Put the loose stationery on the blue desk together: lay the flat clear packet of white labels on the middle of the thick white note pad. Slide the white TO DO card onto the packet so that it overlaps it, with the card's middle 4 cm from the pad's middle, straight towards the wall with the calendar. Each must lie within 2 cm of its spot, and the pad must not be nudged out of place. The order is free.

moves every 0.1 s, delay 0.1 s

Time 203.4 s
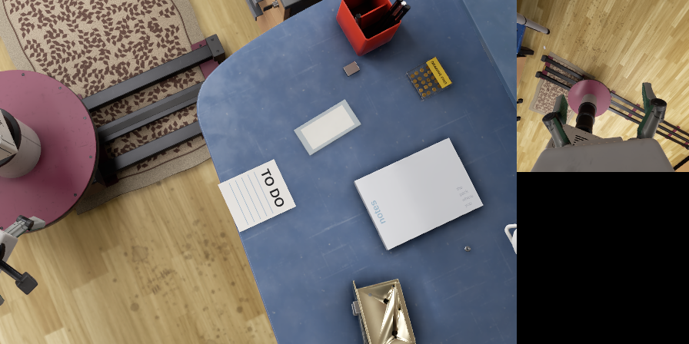C582 R393807255507599490458494409126e343656325

hold
R504499502499497500500
R510498506497491499500
R518496512493484498500
R526494517490477497500
R534493521488471496500
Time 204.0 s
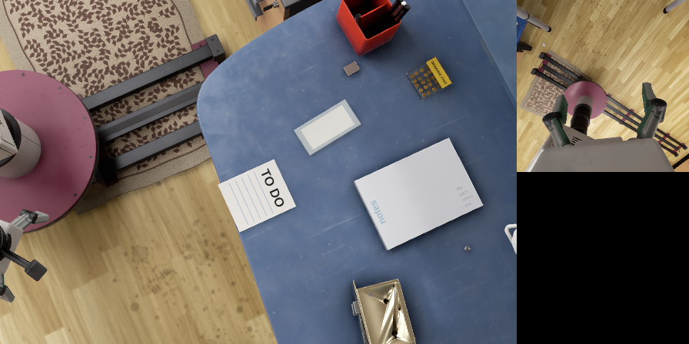C582 R397806258510598486470489405126e343656327

R540492524486466496500
R544491526484463496500
R545490527482462496500
R545490527481462496500
R545490528481462496500
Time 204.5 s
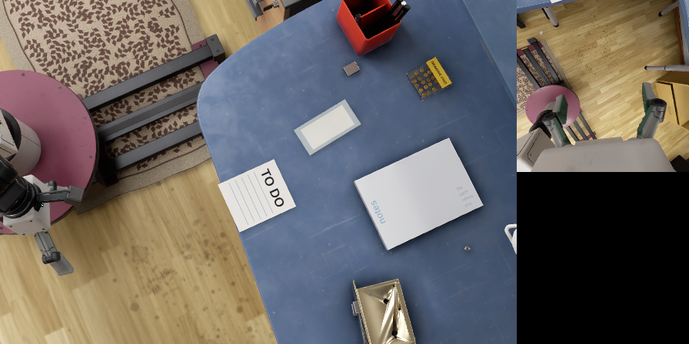C582 R416802269526592472523466409126e340655334

R546490528480462496500
R547489528479463496500
R547489529478463496500
R547489529478464496500
R547490529477465495500
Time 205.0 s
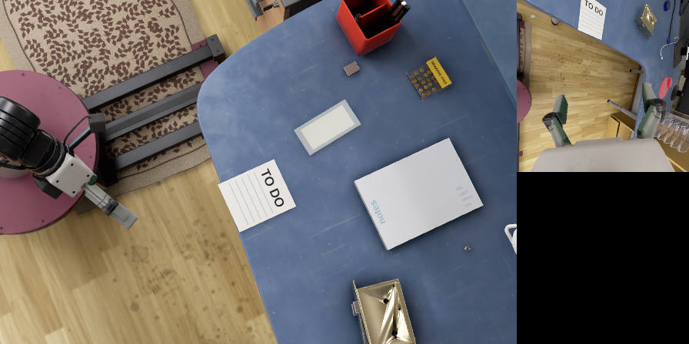C582 R437797282550580466563440452126e341655335

R547490529476466495500
R544490527477468495500
R538491524479472495500
R530493519484478495500
R523495514488484496500
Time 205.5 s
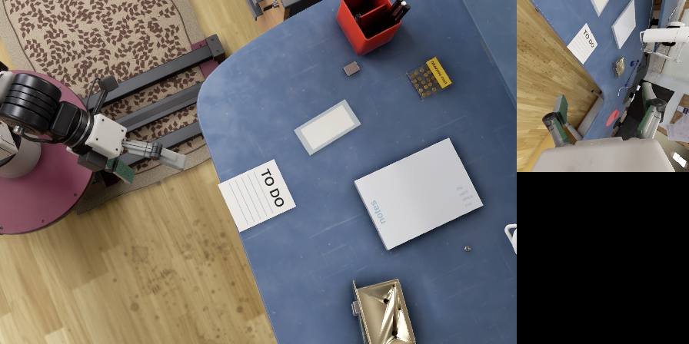C582 R457793295571564470569428510126e352657333

R514497509492491497500
R507498504
hold
R500500501500499500500
hold
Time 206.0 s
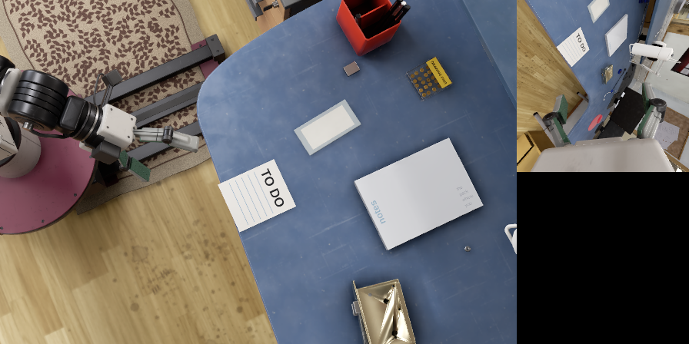C582 R462791298576558472564427524126e357658332

R500500500
hold
hold
R500502500
R500507500e500506500
R500513500e499514500
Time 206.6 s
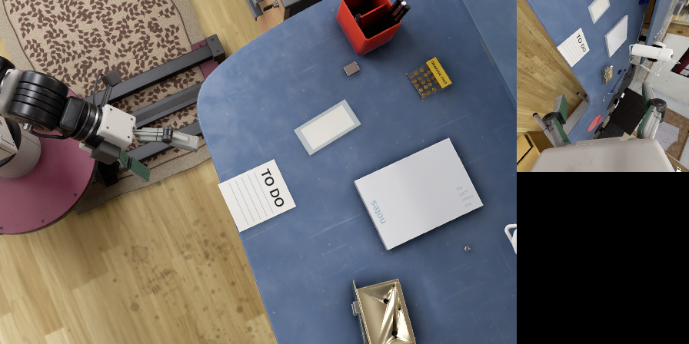C582 R461792298576559473564428525126e357658332

R500520500e496521501
R500526500e502525499
R500530500e510527497
R501530500e508527497
R500526500e501525500
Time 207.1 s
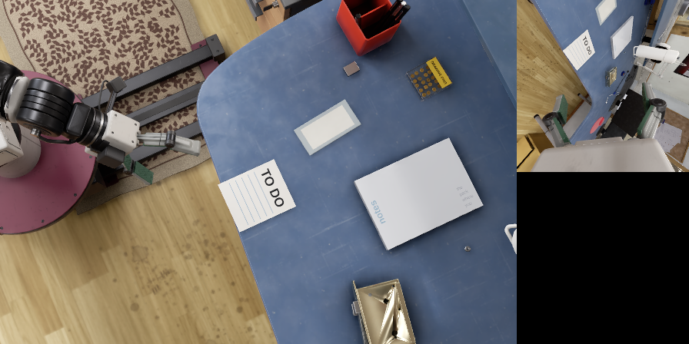C582 R462803298576558473564428525126e359667331

R499524500e499523500
R499522500e498522501
R500523500e498523500
R500523500e498524501
R500524500e497524501
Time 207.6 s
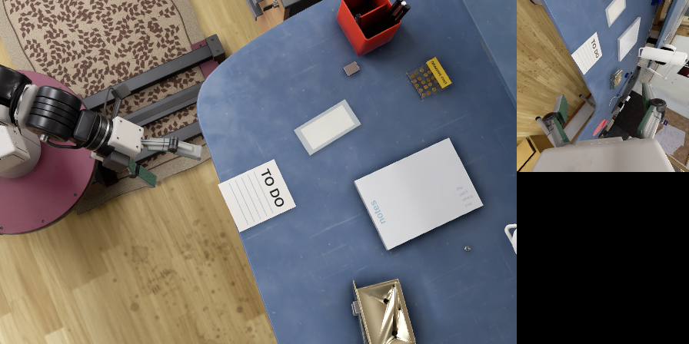C582 R461814298576559473564428525126e360678331

R500523500e498523501
R500522500e498522500
R500522500e498522501
R500522500e498523500
R500523500e496524501
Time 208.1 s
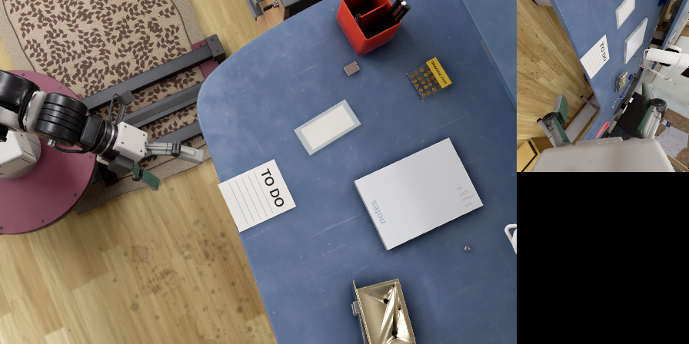C582 R461824298576559473564428525126e360689331

R500520500e491523503
R500515500e490518503
Re492510502
hold
hold
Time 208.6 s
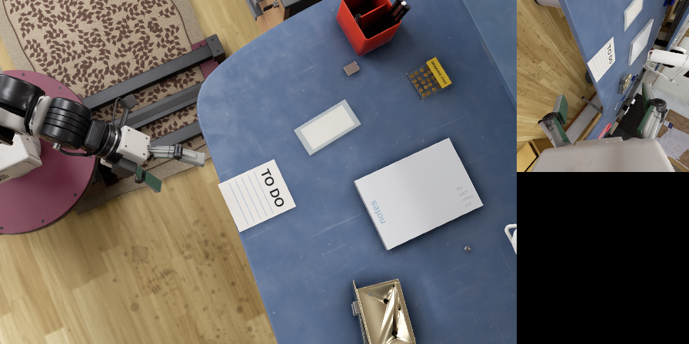C582 R462831298576559473564428525126e357698332

hold
R508501504506502500460
R517502508513504499460
R528503512523507498460
R536504515530509498460
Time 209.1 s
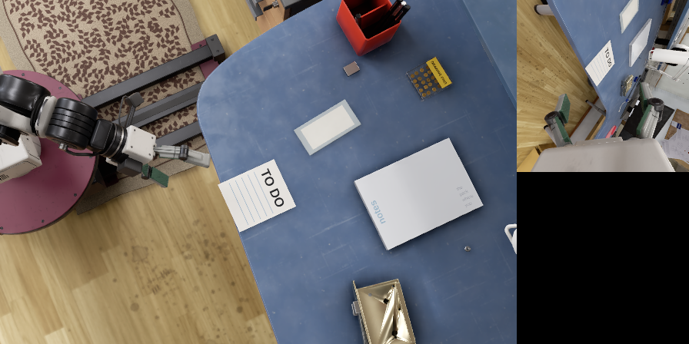C582 R465832300576561476565425515115e357698332

R542504519536511498468
R545504521540512499500
R546504521542512500500
R547504521543511502500
R548504522543511503500
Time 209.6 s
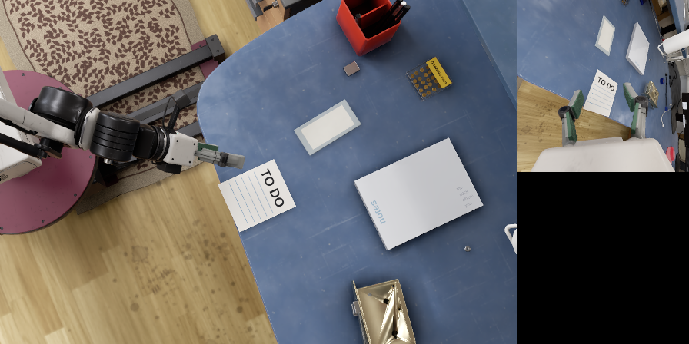C582 R485834308574567501561432459076e367700329

R550505523543510504500
R553509524543510506500
R556513524541508507500
R558518525535506507500
R557522524527505505500
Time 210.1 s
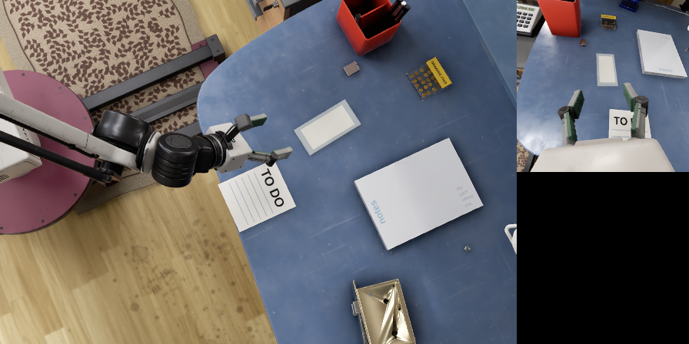C582 R509837319571562533555480419076e386710323

R551525522517503503500
R543524518509501502500
R531520513
R522515509501500500500
R512509505
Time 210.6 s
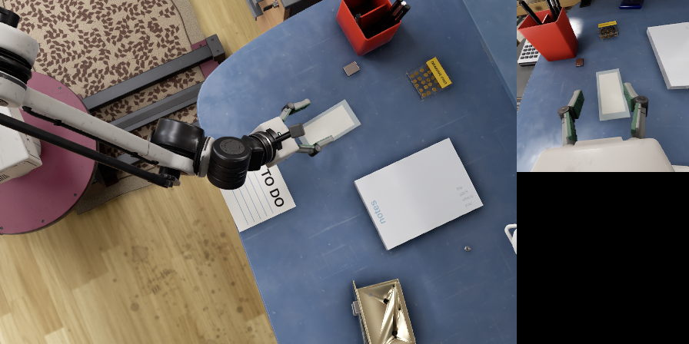C582 R529848328569557543553501415076e406724321

hold
hold
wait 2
R501502500
R502504500
R503505499
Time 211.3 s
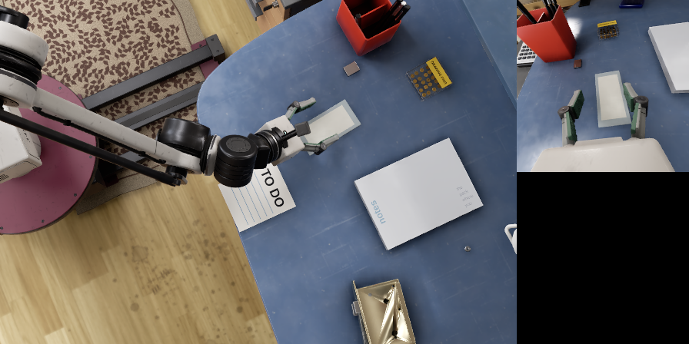C582 R531849329570557543553500415076e409727321

R503504499
R504504499
R504504499
R505504499
R505503499
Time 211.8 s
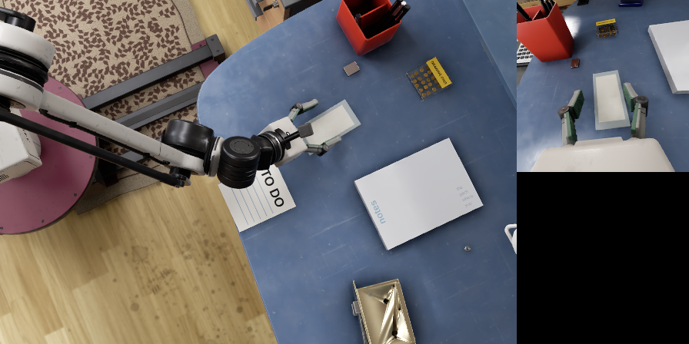C582 R533851328570557543553500415076e411729320

R505503499
R504503499
R504504499
R504504499
R504505500
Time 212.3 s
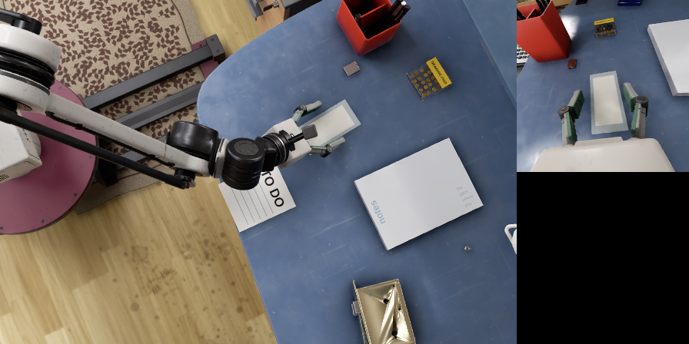C582 R535853328570557543553500415076e413731320

R503505500
R502505500
R501505500
R500506500
R500506500
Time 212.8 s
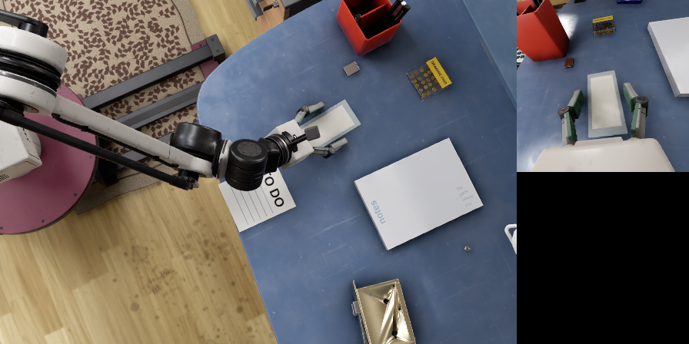C582 R536855328570557543553500415076e415733320

R500506500
R500500500
hold
hold
hold
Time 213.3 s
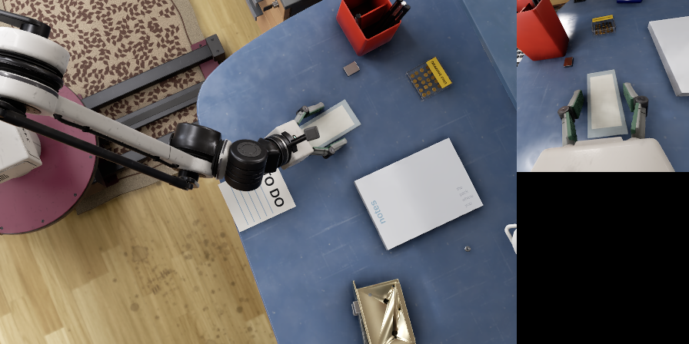C582 R536856328570557543553500415076e415733320

hold
hold
hold
R500499500500500500487
hold
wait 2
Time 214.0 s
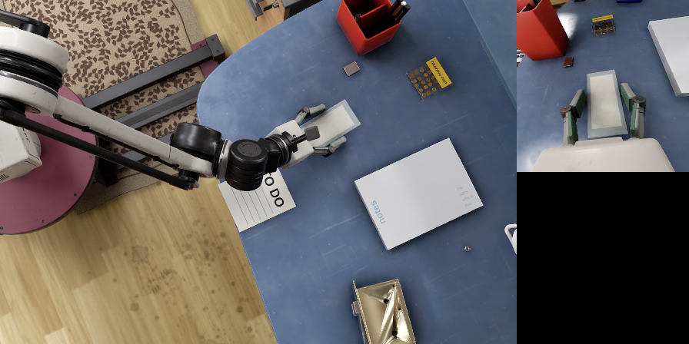C582 R536855328570557543553500415064e415733320

hold
R500497500
R500494500
R500486499
R502480498
R504477497
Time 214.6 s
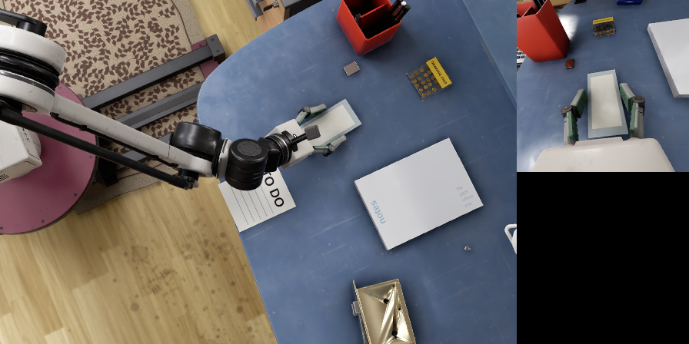C582 R536853328570557543553500415064e413731320

R505480496
R504487497
R502494498
hold
hold
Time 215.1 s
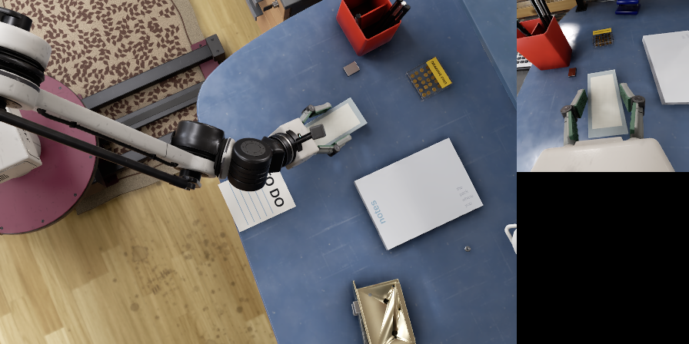C582 R538846327570557543553500415064e410728320

hold
R508499492
R517497483
R529497471500502500500
R536497464500503500500
R542498457500505500500
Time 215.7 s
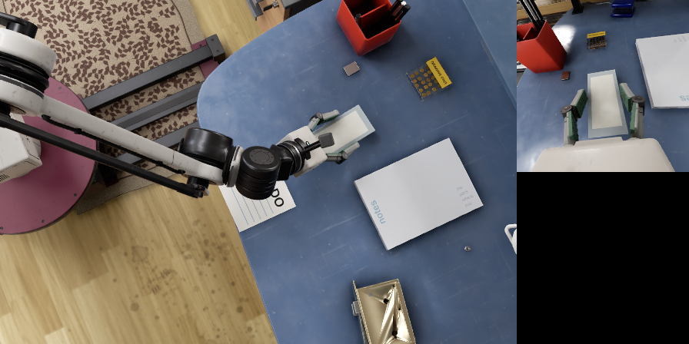C582 R543845321570557543552500415064e412730318

R544499454500507500500
R545500454500507500500
R546502454500507499500
R547503456500505499500
R548506463
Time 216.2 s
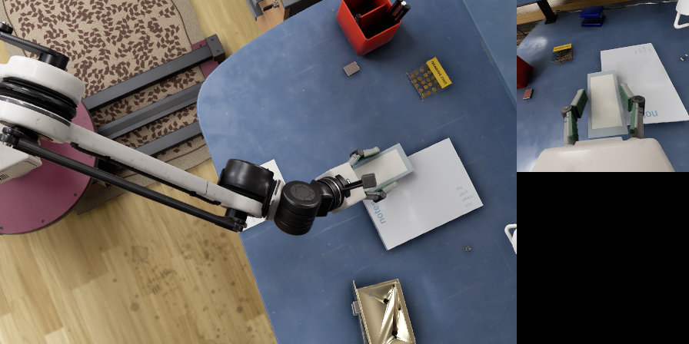C582 R563844301573558537544501410064e420742311

R543511478
R535516492
R522516502
R511514503
R504508501
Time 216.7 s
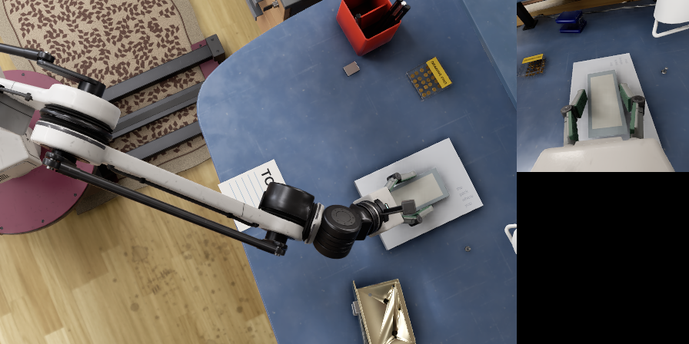C582 R581850292574557535543501410064e429759306

R501504501
hold
hold
R500501500
R500501500499500500512
hold
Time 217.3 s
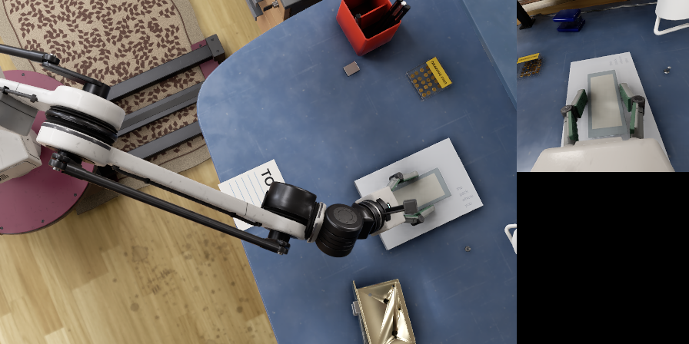C582 R582852292574557535542500409064e430761306

hold
hold
R500499500
R497490499
R490481497
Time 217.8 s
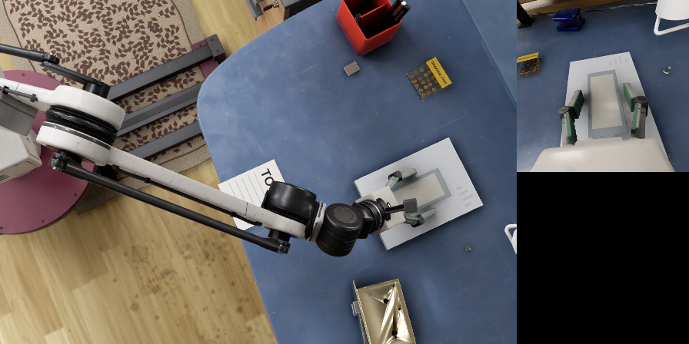C582 R582851292574557534542500409077e430761306

R475477492
R459479488
R447485487
R441490488
R438495491
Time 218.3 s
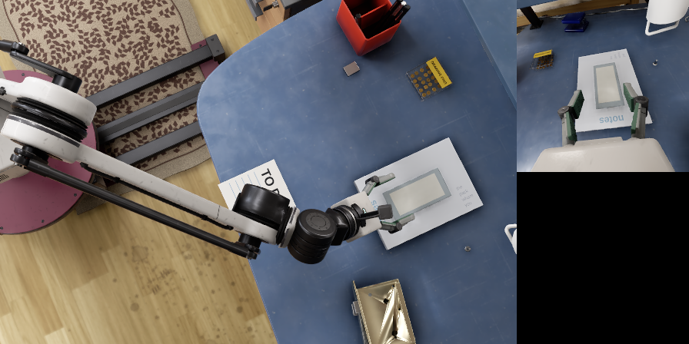C582 R566843288575557534542499409076e421747306

R436497495501500501538
R436499500
R437501503500500501500
R437503506
R437505508
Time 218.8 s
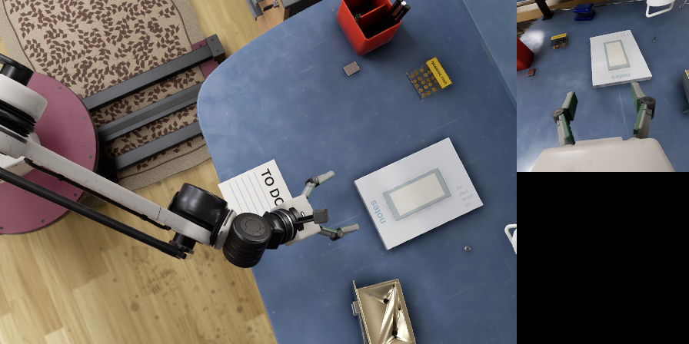C582 R537842286575557534541500409106e407730305

R438509510
R439513510
R442519509
R448522508
R460522506
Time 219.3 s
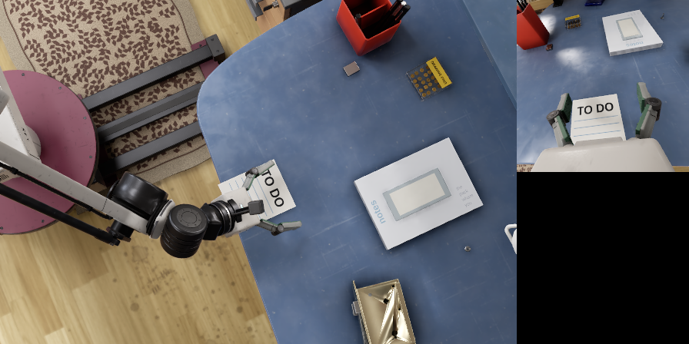C582 R509847291575557534541499409114e397722305

R472518504
R485511503
hold
hold
hold
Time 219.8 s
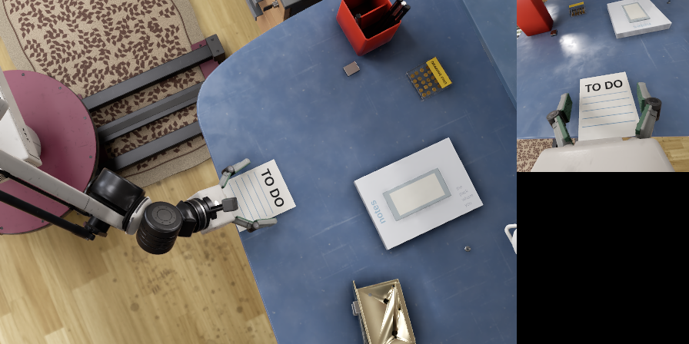C582 R500853292575557534542500409114e397722303

R500504499
R500507498500499500500
R501509498
R501507499
hold
R500502500
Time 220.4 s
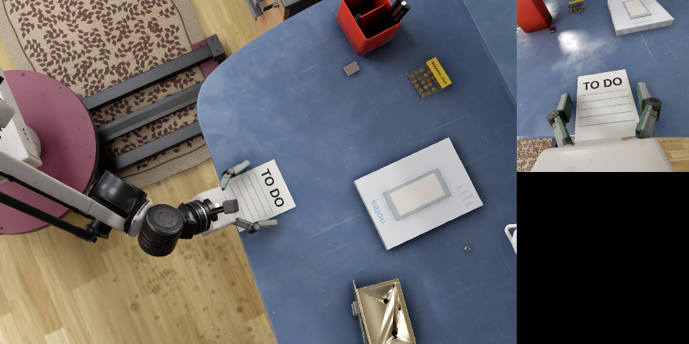C582 R500856292574557535542500409114e399724302

hold
hold
R500500500500500500489
hold
hold
hold
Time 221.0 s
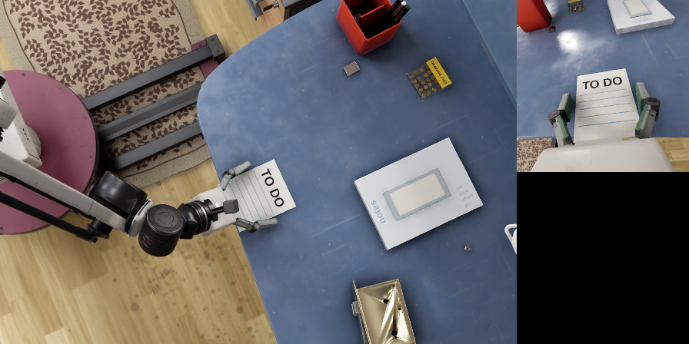C582 R500856292574557535542500409106e399725301

R500499500
R500496500
R500490500
R501482500
R504478500
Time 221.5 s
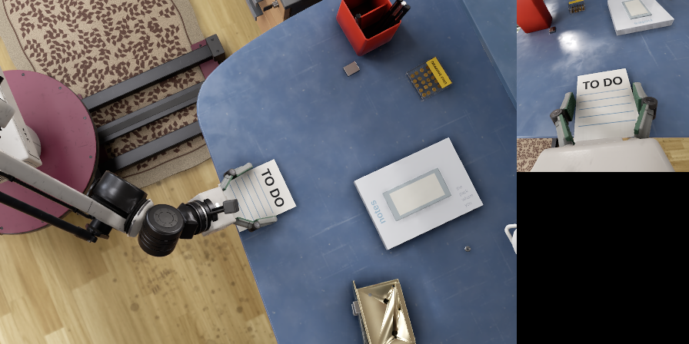C582 R500855292574557535542500409104e398724302

R506477501
R507483500
R504490500
R502497500
hold
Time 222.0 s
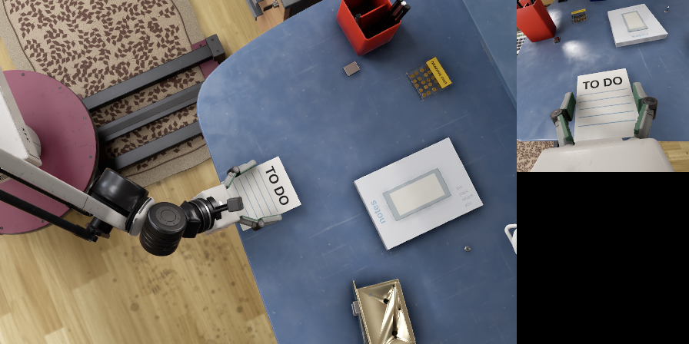C582 R502846292574558535543500410104e393719305

hold
hold
R510497499
R521494498
R537492496
R547491495
